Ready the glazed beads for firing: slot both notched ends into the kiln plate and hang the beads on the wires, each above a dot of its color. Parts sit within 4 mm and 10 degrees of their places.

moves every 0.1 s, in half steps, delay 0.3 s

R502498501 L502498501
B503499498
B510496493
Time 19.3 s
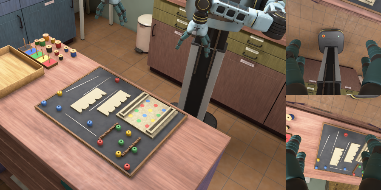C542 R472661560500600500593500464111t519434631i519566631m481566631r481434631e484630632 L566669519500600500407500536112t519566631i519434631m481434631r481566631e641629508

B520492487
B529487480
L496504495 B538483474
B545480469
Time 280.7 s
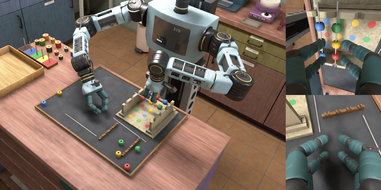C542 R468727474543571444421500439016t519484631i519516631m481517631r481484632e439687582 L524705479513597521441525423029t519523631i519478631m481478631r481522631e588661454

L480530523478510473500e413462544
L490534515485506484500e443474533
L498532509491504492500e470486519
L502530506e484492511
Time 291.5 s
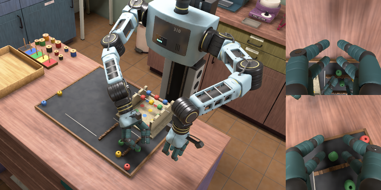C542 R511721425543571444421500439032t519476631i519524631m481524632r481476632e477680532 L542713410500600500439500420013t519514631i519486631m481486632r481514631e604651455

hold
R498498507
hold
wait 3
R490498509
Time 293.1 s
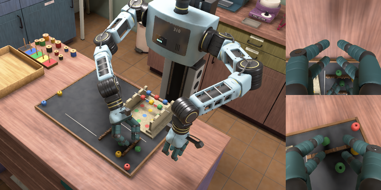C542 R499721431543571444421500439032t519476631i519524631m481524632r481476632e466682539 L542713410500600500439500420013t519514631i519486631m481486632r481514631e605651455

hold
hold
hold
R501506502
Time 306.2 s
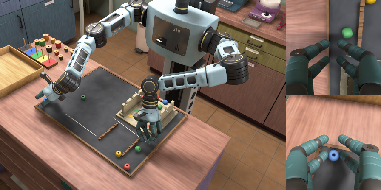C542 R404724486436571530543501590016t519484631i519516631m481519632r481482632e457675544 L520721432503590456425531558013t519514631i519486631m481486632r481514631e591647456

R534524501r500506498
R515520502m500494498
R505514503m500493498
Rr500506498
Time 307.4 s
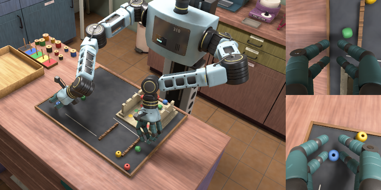C542 R417728485436570531543500590016t519484631i519516631m481518631r481482631e457676544 L520721432503590456425531558013t519514631i519486631m481486632r481514631e591647456

Rr500509497
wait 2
Rt500492500i500508500m500499498r500501498 L501504502
R501498502498502501500m500500498r500499498 L501510502
Rm500501498r500498498 L501518502
Rm500502499r500498499 L502526501
Rt500499500m500503499r500498499 L502528501
Rm500504501r500497501 L502524501
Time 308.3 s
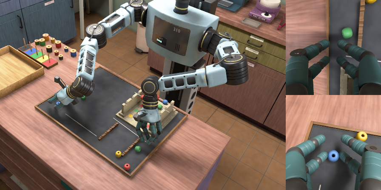C542 R417728485436571531544500590030t519477631i519523631m481519630r481480630e457676544 L520723432503590456425531558013t519514631i519486631m481486632r481514631e590647455

R501494504500498500500m500504502r500497502 L501518502
R501486504r500497502 L501514502
R504476501499500496500 L501510502
R509470495496502493500
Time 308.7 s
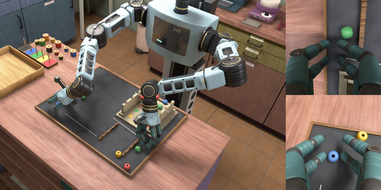C542 R417728485436571531543500590032t519476631i519524631m481523630r481477630e457676544 L520727432503590456425531558013t519514631i519486631m481486632r481514631e590649455

R519472486489504483500 L501502502
R530476474480508475500
R543486462472510462500
R552494451466514454500
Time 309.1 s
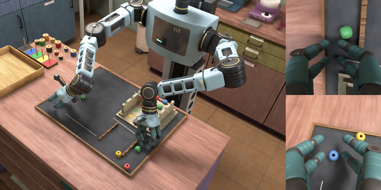C542 R418724484438573530544500590032t519476631i519524631m481524631r481476631e457675544 L520729432503590456425531558013t519514631i519486631m481486632r481514631e589650455

R559502445459516447500 Lr500501500
R559504445458516443500
R556504448459514447500
R551504454463514452500 Lr500501500
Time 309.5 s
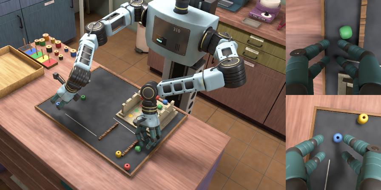C542 R426723477457588520550504587032t519476631i519524631m481524631r481476631e458672543 L520729432503590456425531558013t519514631i519486631m481486632r481513631e589650455

R542504465470510463500
R531504476479508473500
R517500489487504485500
hold
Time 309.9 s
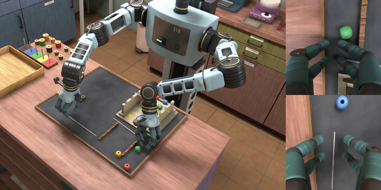C542 R435724468486599502559507581032t519476631i519524631m481524631r481476631e459673542 L520729432503590456425531558013t519514631i519486631m481486632r481514631e589650455

R502498501
hold
hold
hold
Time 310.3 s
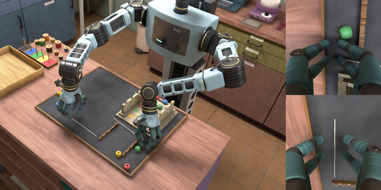C542 R438724465495600495561507579032t519476631i519524631m481524631r481476631e458674543 L520729432503590456425531558013t519514631i519486631m481486632r481514631e589650455

L499498504
L497498505
L494498508
L493498510
L491498513
L492498515
L490498515
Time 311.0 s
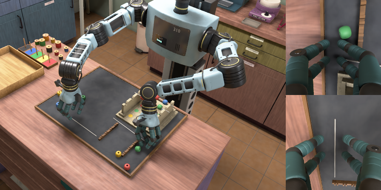C542 R438724465495600495561507579032t519476631i519524631m481524631r481476631e458674543 L519729432503590456425531558013t519514631i519486631m481486632r481514631e588650455

L490500515e480496504
L490500515
L490500515
L485500519
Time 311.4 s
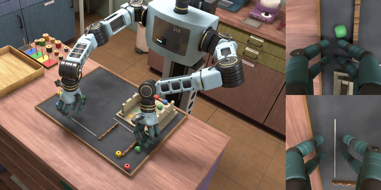C542 R438724465495600495561507579032t519476631i519524631m481524631r481476631e458674543 L518729435503590456425531558013t519514631i519486631m481486632r481512630e587650455

L481500522
L476498524r500503502
L472498525
L470498526
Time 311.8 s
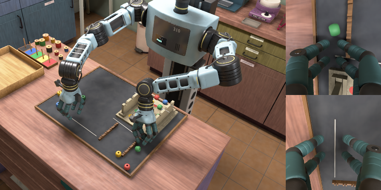C542 R438724465495600495561507579032t519476631i519524631m481524631r481476631e458674543 L516729437503590456425531558013t519514631i519486631m481486632r481513630e585649456

L471500527r500503501
L471500527
L470500526
L472500525
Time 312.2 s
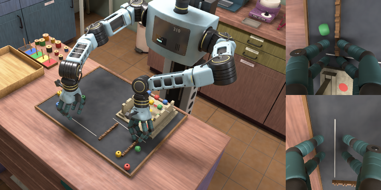C542 R438724465495600495561507579032t519476631i519524631m481524631r481476631e458674543 L511729440503590456425531558012t519514631i519486631m481486632r481513631e580649457

L475500522r500504501
L480500518
L489496512r500505501
L495484506
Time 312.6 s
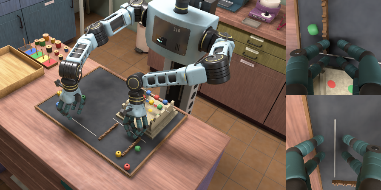C542 R438724465495600495561507579032t519476631i519524631m481524631r481476631e458674543 L506729445503590456425531558012t519514631i519486631m481486632r481513631e574650459

L500470500
L504462499r500501500
L504462499r500498500
L504474501r500497499
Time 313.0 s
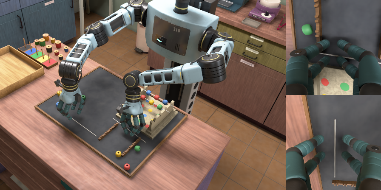C542 R438724465495600495561507579032t519476631i519524631m481524631r481476631e458674543 L504728447503590456425531558012t519514631i519486631m481486632r481515632e572650459

hold
hold
hold
L504498499501504498500t500506500i500495500m500495500r500505500
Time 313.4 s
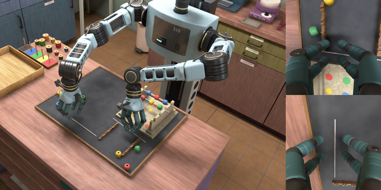C542 R438724465495600495561507579032t519476631i519524631m481524631r481476631e458674543 L504722446503590456425531558012t519514631i519486631m481486632r481515631e574647459

L505498494505510494500t500510500i500490500m500490500r500510500
L509498489509520489500
L511498482514528483500
L516498477519538478500
L518498470521546473500
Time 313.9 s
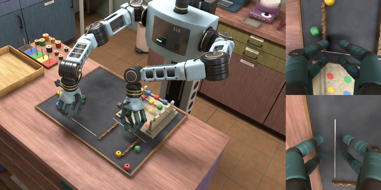C542 R438724465495600495561507579032t519476631i519524631m481524631r481476631e458674543 L504722446504590457426531560021t519519631i519482631m481482632r481518631e574647459

L521498467523554470500
L521500465524556468500
L518500463526558467500
L518500463526558467500
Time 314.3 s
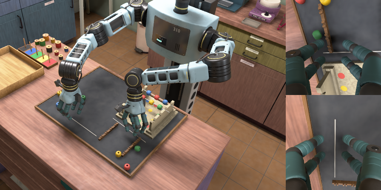C542 R438724465495600495561507579032t519476631i519524631m481524631r481476631e458674543 L506722442507593465443532576032t519524631i519476631m481476632r481524631e576648458

L516498462526558467500
L516500462526558467500
L514500463526556467500
L513502465524554470500
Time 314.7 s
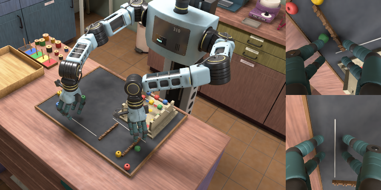C542 R438724465495600495561507579032t519476631i519524631m481524631r481476631e458674543 L510722436515596476477527594032t519524631i519476631m481476632r481524631e576650458

L510502470521550473500
L507502475516542477500
L505500482511532482500
L505500488509522487500
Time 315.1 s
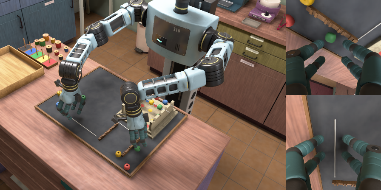C542 R438724465495600495561507579032t519476631i519524631m481524631r481476631e458674543 L513722429527595485517511598032t519524631i519476631m481476632r481524631e569655460

hold
L504498499501506498500
L502498501
hold
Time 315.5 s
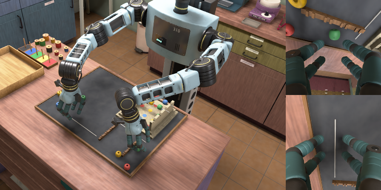C542 R438724465495600495561507579032t519476631i519524631m481524631r481476631e458674543 L513723425534593487535500594032t519524631i519476631m481476632r481524631e564657462

hold
L501498502500506500500
L501498502500512500500
L499498502500520500500
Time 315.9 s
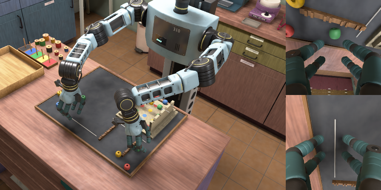C542 R438724465495600495561507579032t519476631i519524631m481524631r481476631e458674543 L513723425535593486537500593032t519524631i519476631m481476632r481524631e565657462

L499500502500524500500
L499500502500528500500
L498500501500530500500
L498498501500528500500
